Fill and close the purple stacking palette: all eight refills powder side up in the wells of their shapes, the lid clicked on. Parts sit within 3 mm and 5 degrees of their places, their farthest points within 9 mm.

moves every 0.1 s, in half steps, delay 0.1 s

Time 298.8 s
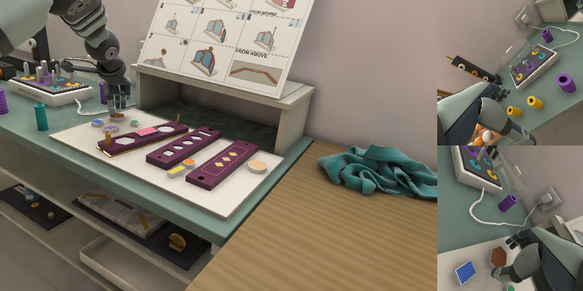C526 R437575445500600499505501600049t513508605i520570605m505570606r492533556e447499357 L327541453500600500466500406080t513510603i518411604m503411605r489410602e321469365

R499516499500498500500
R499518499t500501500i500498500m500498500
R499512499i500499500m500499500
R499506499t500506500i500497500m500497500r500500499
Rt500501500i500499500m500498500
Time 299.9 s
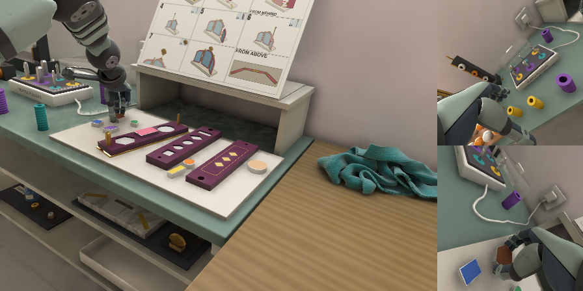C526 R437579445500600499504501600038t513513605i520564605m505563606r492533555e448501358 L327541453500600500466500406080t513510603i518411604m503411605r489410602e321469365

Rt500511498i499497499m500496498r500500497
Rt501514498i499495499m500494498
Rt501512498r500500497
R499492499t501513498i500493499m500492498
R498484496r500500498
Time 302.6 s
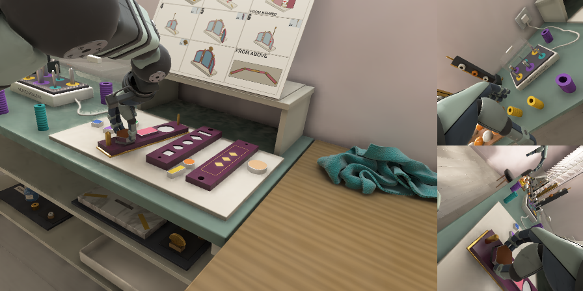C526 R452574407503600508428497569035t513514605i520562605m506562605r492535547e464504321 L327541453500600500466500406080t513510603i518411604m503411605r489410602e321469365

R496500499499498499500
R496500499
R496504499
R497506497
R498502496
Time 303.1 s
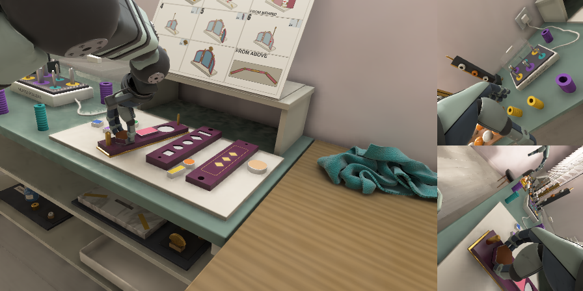C526 R452575407504600507427498568035t513514605i520562605m506562605r492535547e464504322 L327541453500600500466500406080t513510603i518411604m503411605r489410602e321469365

R497500497493500502500
R497502500485500505500
R497502503483500504500
hold
hold
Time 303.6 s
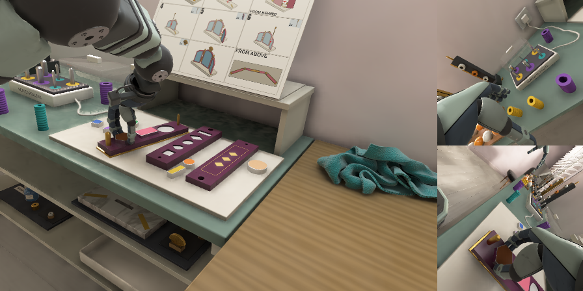C526 R452576407501600498427502568035t513514605i520562605m506562605r492535547e463503326 L327541453500600500466500406080t513510603i518411604m503411605r489410602e321469365

hold
hold
hold
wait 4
Rt501507499i500497499m499496499
R499500499500498500500t500501500i500499500m500499500
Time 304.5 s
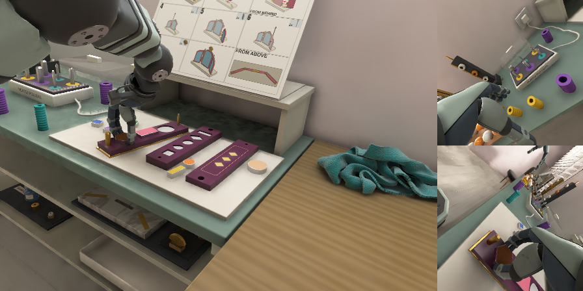C526 R452576407501600498427502568035t513514605i520562605m506562605r492535547e463503326 L327541453500600500466500406080t513510603i518411604m503411605r489410602e321469365

Rt500499500i500501500m500501500
R499498499500502500500
Rt500499500i500501500m500502500
Ri500502500m500502500
Rt500496500i500505500m500505500
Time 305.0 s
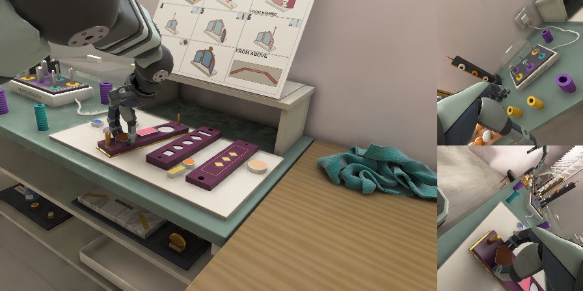C526 R452576407501600498427502569039t513512605i520564605m505563605r492535547e463503326 L327541453500600500466500406080t513510603i518411604m503411605r489410602e321469365

Rm500507500r500499503
R499490499t500498500m500507500r500498505
R500480497m500505500r500498505
R510476495500506500500i500501500m500501500r500500505
R524480494500516500500t500499500i500502500
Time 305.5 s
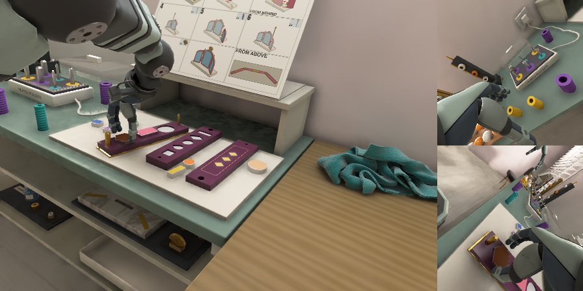C526 R452573406501600498428502569048t513509605i520568605m505571605r492533552e462502326 L327541453500600500466500406080t513510603i518411604m503411605r489410602e321469365

R550488489500532500500i500503500e511512472
R577496483500548500500r500500501e515522462
R599498479501562499500e513524458
R616498475501572499500
R623496473500578500500
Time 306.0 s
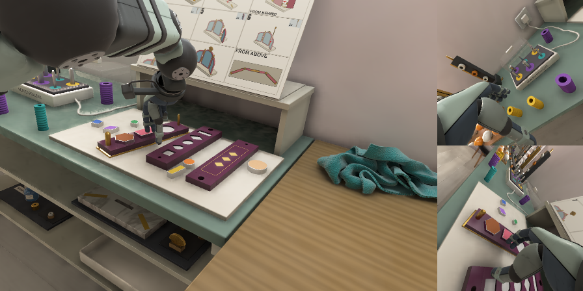C526 R473572402500600498464502593050t513508605i520571605m505571605r492534555e465506317 L327541453500600500466500406080t513510603i518411604m503411605r489410602e321469365

R623498473500578500500
R623498473501578499500
R622496475501576499500
R616498475500574500500
R606500477499568499500
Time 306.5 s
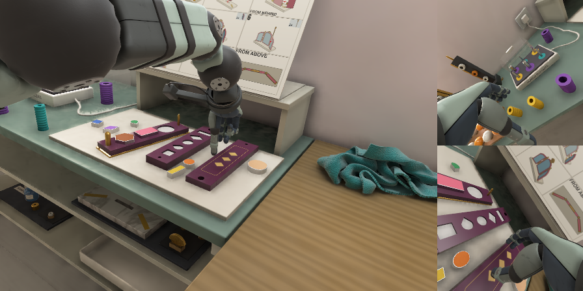C526 R507572395498600499536502593050t513508605i520571605m505571605r492534555e466509312 L327541453500600500466500406080t513510603i518411604m503411605r489410602e321469366

R583504483500554497500
R559510488500538497500
R534512492501522499500
R511510497
R501504499500502500500
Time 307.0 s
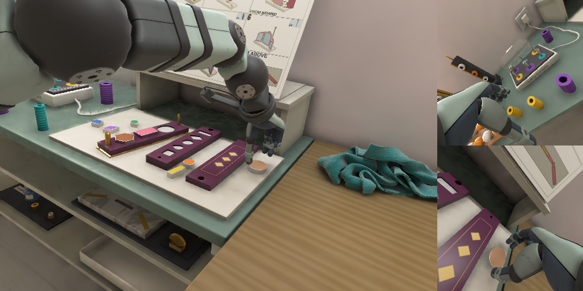C526 R525574391499600499569502572050t513508605i520571605m505571605r492534555e467510320 L327541453500600500466500406080t513510603i518411604m503411605r489410602e321469365

R499500499
hold
hold
R496498499
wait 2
R497504500
R496510502
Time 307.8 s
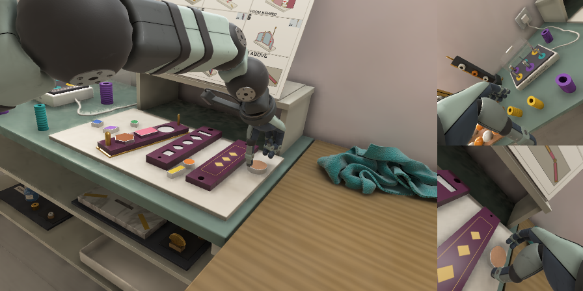C526 R525575391498600499570502572050t513508605i520571605m505571605r492534555e467510320 L327541453500600500466500406080t513510603i518411604m503411605r489410602e321469365

R496516502
R497518500t500501500i500498500m500498500
R499512499t500502500m500499500
R497506500t500506499i500496500m500497499r500500499
Rt500502500m500497500r500500501
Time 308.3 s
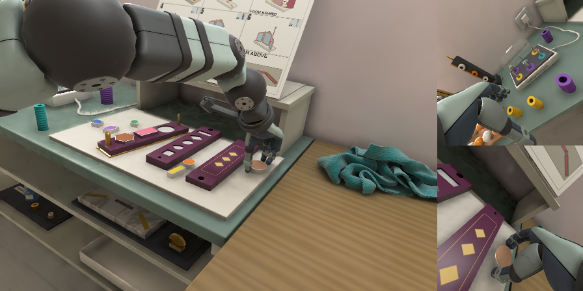C526 R525579392498600499569502572049t513508605i520570605m505570605r492534555e468512321 L327541453500600500466500406080t513510603i518411604m503411605r489410602e321469365

Rt499504500i500495500m500494500
Rt499504500i500495500r500500501
Ri500495500m500495500
Rt500499500i500495500m500501500
Rt500501500i500499500m500499500
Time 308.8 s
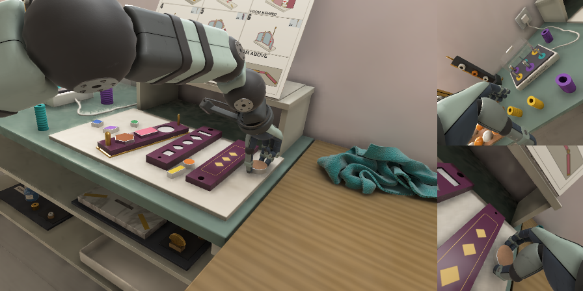C526 R525580392498600499569502572038t512513605i520564605m505564605r492534556e468512321 L327541453500600500466500406080t513510603i518411604m503411605r489410602e321469365

Rt501507499i499499499m500497499r500500499
Rt501511498i499498499m500496499r500500497
Rt501508499
R497496497t500508499i500496500
R497488497t500507499m500496499r500500498
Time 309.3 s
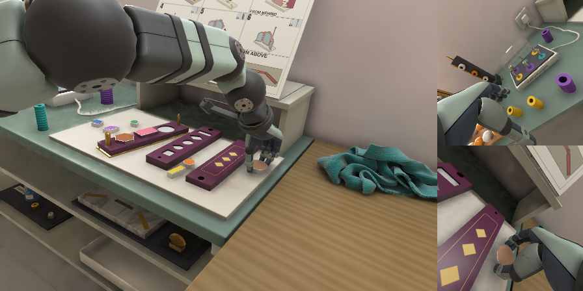C526 R525580392498600499569502572037t513515604i520563605m505564605r492534554e468512321 L327541453500600500466500406080t513510603i518411604m503411605r489410602e321469365

R496476499r500500498
R490462505499504499500t500508499r500500498e495488506
R479456511499508499500r500500498
R460464524499516499500r500500498
R441478536497524497500
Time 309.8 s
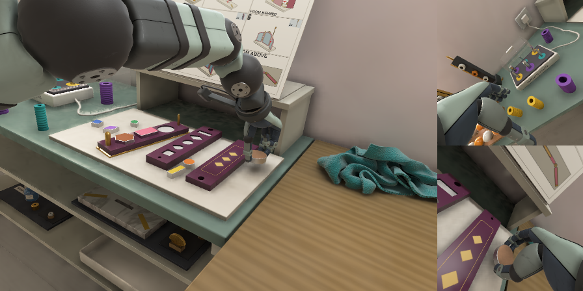C526 R523573393499600498572502570036t512515604i520563605m505564605r492534551e466509321 L327541453500600500466500406080t513510603i518411604m503411605r489410602e321469366

R425490548497530497500t501508499r500500498
R413496556497534497500m500495499r500501498
R407498559496538496500t501510499i499495499
R406498561496540496500t501511498m500494498
R406498561496540499500m500494499r500501499
